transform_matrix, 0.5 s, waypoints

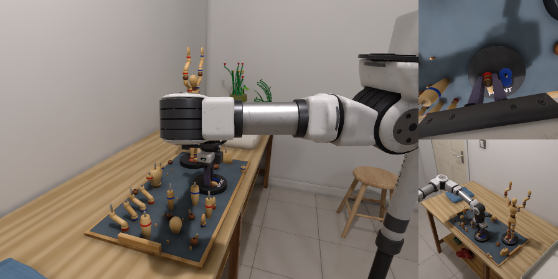R 654 -233 44, 1 0 -100, -1 -100 0, 18. Base. Camera 396 523 486, 30 -89 -34, -94 -33 1
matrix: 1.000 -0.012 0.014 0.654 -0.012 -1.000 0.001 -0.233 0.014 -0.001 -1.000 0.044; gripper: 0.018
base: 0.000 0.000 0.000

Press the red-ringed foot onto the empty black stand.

matrix: 1.000 -0.012 0.014 0.654 -0.012 -1.000 0.001 -0.232 0.014 -0.001 -1.000 0.044; gripper: 0.000
